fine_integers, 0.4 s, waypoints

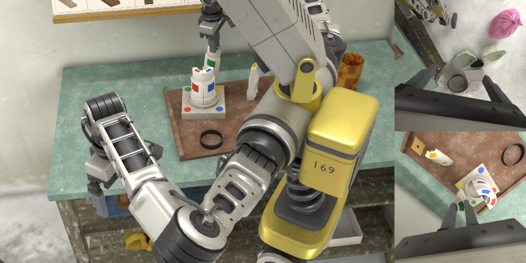R 472 -441 236, -1 -10 -99, -8 99 -10, 20. L 270 343 433, 0 0 -100, 0 100 0, 110. Base. Camera -193 820 1216, 36 -62 -70, -87 -49 -2
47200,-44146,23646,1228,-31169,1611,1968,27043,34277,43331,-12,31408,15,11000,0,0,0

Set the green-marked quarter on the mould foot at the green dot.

50006,-42309,23740,-8718,-30264,-46,1034,27003,34270,43338,-11,31404,13,11000,4,3,5
